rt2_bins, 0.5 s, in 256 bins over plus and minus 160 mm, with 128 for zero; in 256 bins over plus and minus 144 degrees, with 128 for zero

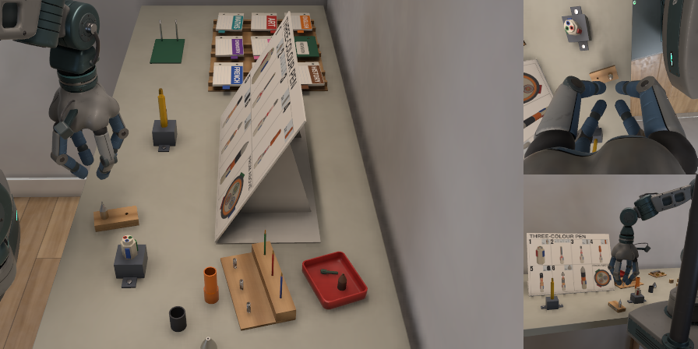R 324 107 141, 0 1 -100, -50 86 1, 30, tips 0 -24 157, 24 0 158, 0 24 158, -24 0 157. Camera 433 -806 798, 16 77 -61, 98 -20 1

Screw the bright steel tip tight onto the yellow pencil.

0 128 127 65 128 128 128 207 128 128 128 128 128 128 128 128 128 128 128 128
